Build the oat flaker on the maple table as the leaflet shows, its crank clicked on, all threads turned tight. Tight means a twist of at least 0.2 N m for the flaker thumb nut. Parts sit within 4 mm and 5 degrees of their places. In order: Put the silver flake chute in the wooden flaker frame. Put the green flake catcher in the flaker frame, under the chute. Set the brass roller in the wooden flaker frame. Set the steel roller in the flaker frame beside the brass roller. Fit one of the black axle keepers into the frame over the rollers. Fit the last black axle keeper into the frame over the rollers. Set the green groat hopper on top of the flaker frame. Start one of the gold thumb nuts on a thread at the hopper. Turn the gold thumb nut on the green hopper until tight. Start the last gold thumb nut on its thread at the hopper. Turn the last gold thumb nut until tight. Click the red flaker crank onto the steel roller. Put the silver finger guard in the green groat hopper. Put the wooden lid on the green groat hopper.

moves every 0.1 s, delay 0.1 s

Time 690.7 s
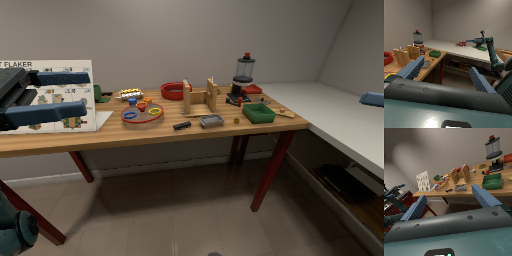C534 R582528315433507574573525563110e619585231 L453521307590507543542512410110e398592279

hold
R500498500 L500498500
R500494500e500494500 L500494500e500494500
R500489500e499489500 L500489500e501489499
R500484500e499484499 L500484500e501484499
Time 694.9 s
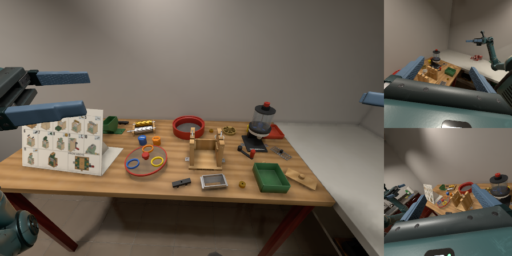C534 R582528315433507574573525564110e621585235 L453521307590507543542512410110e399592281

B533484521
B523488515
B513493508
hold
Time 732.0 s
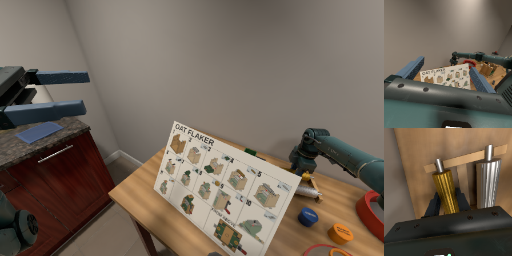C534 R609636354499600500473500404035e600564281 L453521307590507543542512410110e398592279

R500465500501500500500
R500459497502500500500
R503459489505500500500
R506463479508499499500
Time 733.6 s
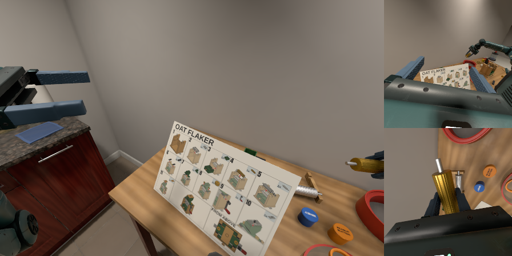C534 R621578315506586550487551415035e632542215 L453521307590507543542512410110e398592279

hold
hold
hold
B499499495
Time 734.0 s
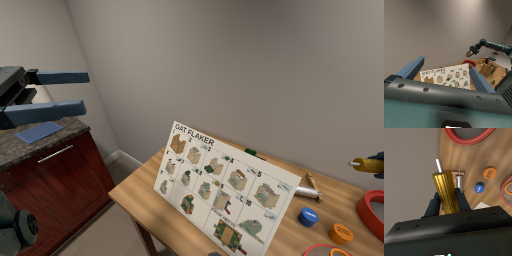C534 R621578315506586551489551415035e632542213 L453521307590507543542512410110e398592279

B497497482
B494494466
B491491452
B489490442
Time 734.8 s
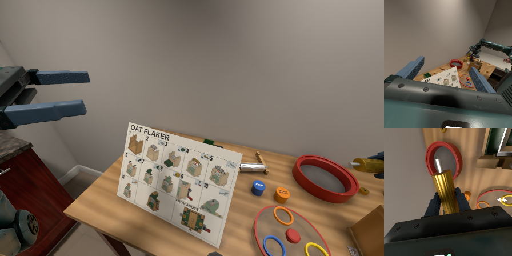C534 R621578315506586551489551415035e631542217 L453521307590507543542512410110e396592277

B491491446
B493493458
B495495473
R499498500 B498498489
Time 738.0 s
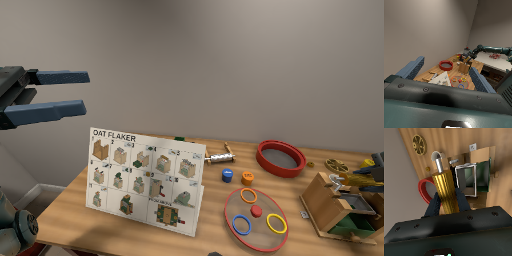C534 R621593315510586550491551414035e632543215 L453521307590507543542512410110e398592279

R499508500500500498500
R497507500
R496506500500500503500
R497505500501500505500
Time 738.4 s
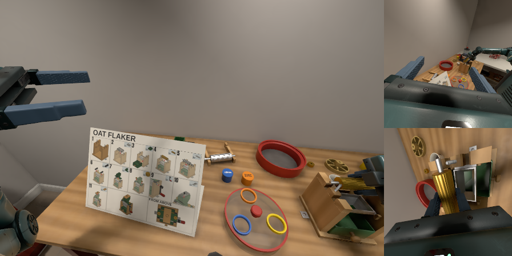C534 R621599316514586550494551414035e632544216 L453521307590507543542512410110e398592279

R499506500501500506500
R500508500501500506500
R501509500501500504500
R502508499
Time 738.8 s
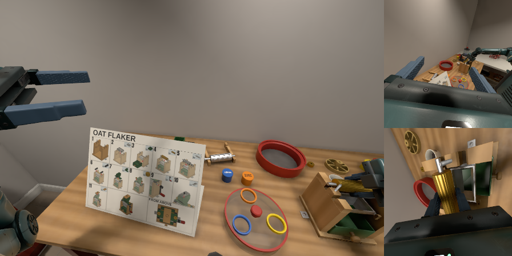C534 R620602317506586550489551415035e632544216 L453521307590507543542512410110e398592279

R501508499
R501508500
R500504500
hold
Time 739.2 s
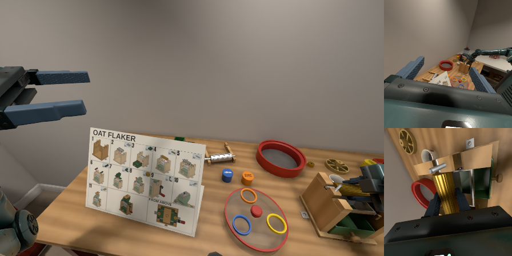C534 R621607316505586551488551415035e632544216 L453521307590507543542512410110e398592279

R499500500
hold
R499501500500500501513
hold
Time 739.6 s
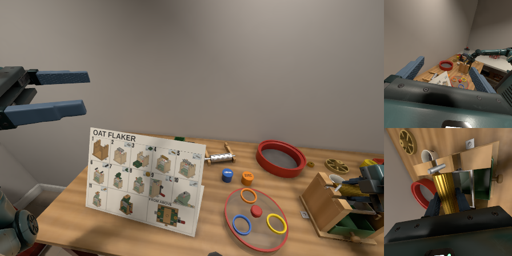C534 R621607316505586551489551415036e632544216 L453521307590507543542512410110e398592279

hold
R501500500500500500500
hold
R500500500
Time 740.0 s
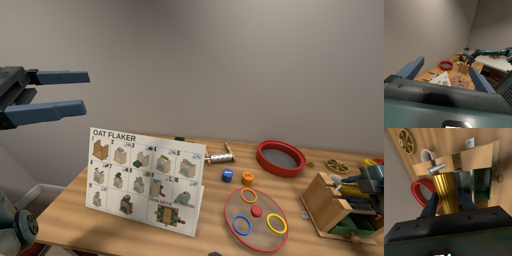C534 R621607317505586551489551415048e632544216 L453521307590507543542512410110e398592279

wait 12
R500499501
hold
hold
R499500500e500500500
Re500500500
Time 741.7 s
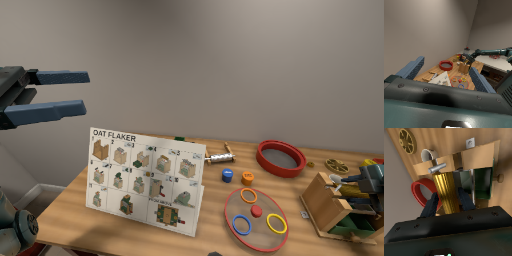C534 R621607317505586551488551415048e632544216 L453521307590507543542512410110e398592279

R499500500500499500500e500501501
Re500501501
R500500500e501500501
R500501500e500500501
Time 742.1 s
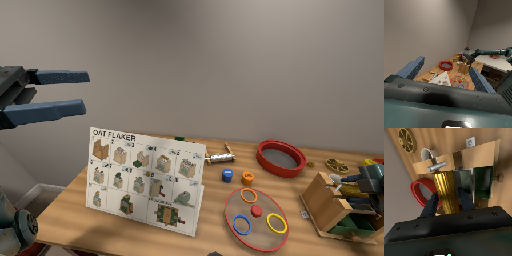C534 R620606317505586551489551415048e632544216 L453521307590507543542512410110e398592279

R499501500e501500501
Re500500501
Re501500501
R499501500e500501501
Re500501501
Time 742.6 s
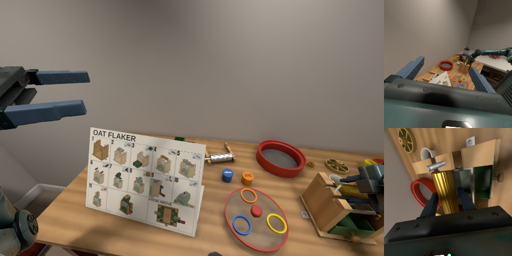C534 R620607317505586551489551415048e632544216 L453521307590507543542512410110e398592279

R499500500499499500500e501500501
Re499500501
Re499500500
R500501500e500500500
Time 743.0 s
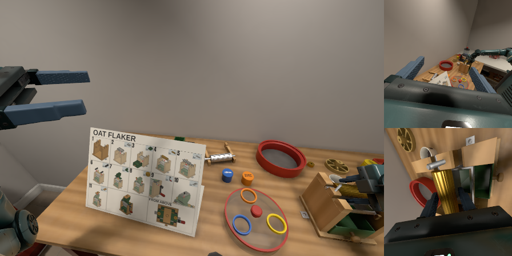C534 R620607317504586550490550414048e632544217 L453521307590507543542512410110e398592279

Re499500500
Re500500500
Re499500500
Re500500500
Re499500500
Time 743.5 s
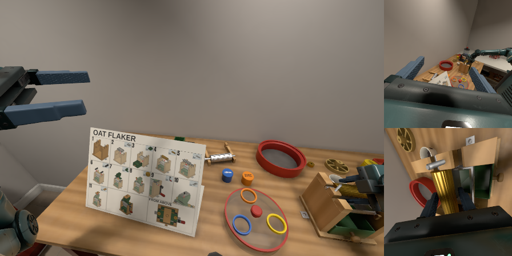C534 R620607317504586550490551414048e632545217 L453521307590507543542512410110e398592279

Re499500500
Re500500500
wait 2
R501489497500501501500
R502478494
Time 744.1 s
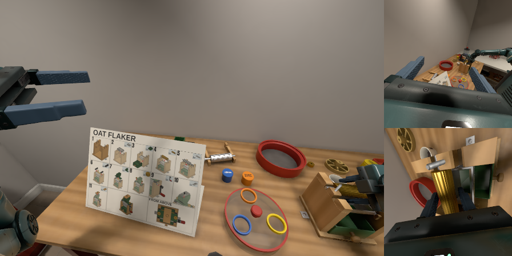C534 R620607317504586550490551414048e632545217 L453521307590507543542512410110e398592279

R502469494501501500500
R500462497
R492458504500499501500
R482460512499498501510
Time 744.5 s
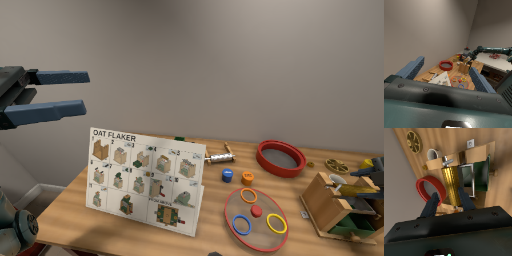C534 R620594315505586551488551415048e632542213 L453521307590507543542512410110e398592279

R470467521500496502500
R461476526500495502500
R457481528499495502500
R456483530499495502500
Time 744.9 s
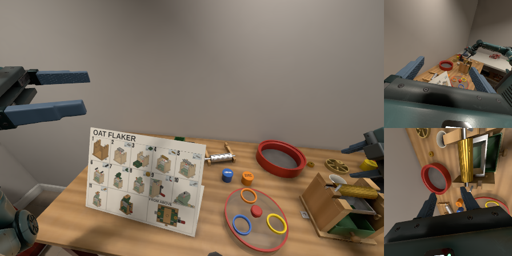C534 R611580321501586551491551414058e632545224 L453521307590507543542512410110e398592279

R455488531499495501500e491504549
R455496530499495500500
R456505531498496500500
R458513531497496500500
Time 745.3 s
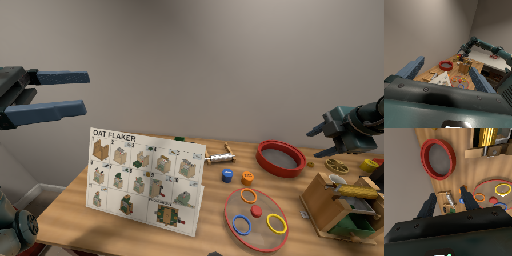C534 R588574336495587549498549413058e628547246 L453521307590507543542512410110e398592279

R460520530497496499500
R463526528497497499500
R464529527497497499500
R464529527497497498500
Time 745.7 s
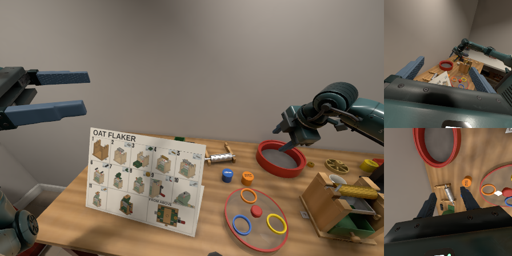C534 R570583349493590544503544410058e618552266 L453521307590507543542512410110e398592279

R464529527496497498500
R465528527496497498500e465506531
R465529528497497498500e462506529
R465529528497497498500e458507527
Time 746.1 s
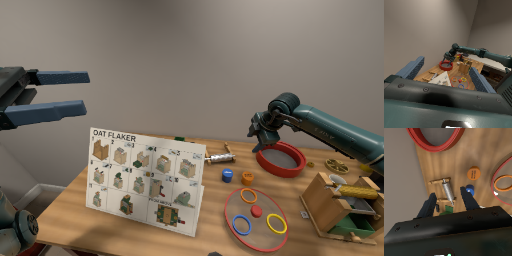C534 R554595361494592538508538408058e603556281 L453521307590507543542512410110e398592279

R464530527497497499500
R466529527497497499500
R472531522497498499500
R479531517498499499500
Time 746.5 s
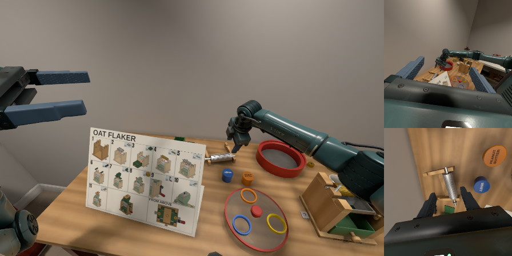C534 R540607372494594533513534407058e583559292 L453521307590507543542512410110e398592279

R489527509500499499500
R498520503
R502512501
R501505500
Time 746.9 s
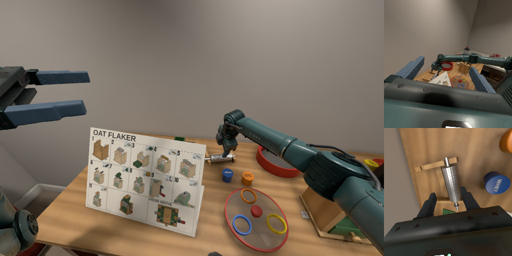C534 R532619378495595530515531406058e571562295 L453521307590507543542512410110e398592279

hold
hold
hold
hold
R499508501
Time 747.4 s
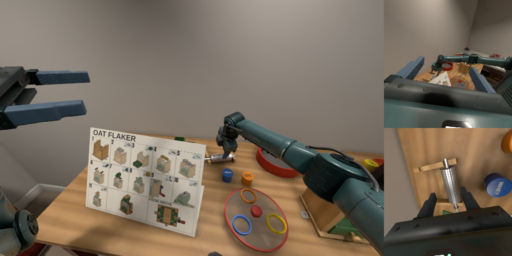C534 R532622378495595531515531406058e571563295 L453521307590507543542512410110e398592279

R498517502
R498520502
R499519502
R499518501
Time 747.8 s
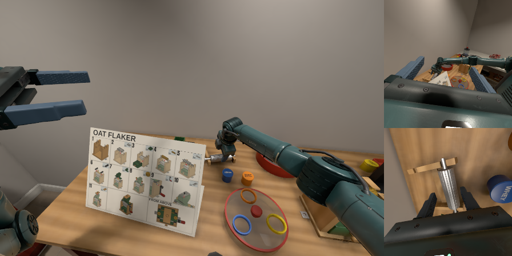C534 R532628379495595531515531406058e568565295 L453521307590507543542512410110e398592279

R499515501
R500508501
R500503500
hold
